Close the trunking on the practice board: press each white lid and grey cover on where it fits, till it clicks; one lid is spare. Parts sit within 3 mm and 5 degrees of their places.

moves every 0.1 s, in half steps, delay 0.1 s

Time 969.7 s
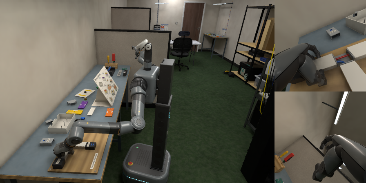C525 R498606763472546584463414535031t517514608i527579610m506544575r487540567e580664683 L397696444498597525600499509020t518479606i526429608m506455563r486457556e504658466

L500544498
L500548498
L500552498
L493508495502500498500
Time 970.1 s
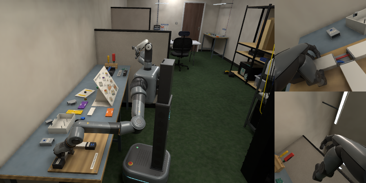C525 R498606763472546584463414535031t517514608i527579610m506544575r487540567e580664683 L397696444497597525600500509021t518479606i526429608m506455563r486457556e504659467

L493508495502500498500
L493510495
hold
hold
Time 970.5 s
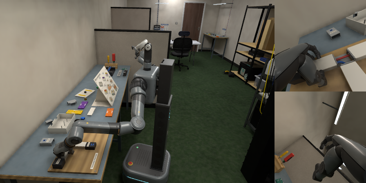C525 R497606762472546584462414534031t517514608i527579610m506544575r487540567e580664683 L397695444498597525600500509021t517480607i526430608m506455563r486457556e504659467

hold
L497504496
hold
hold
hold
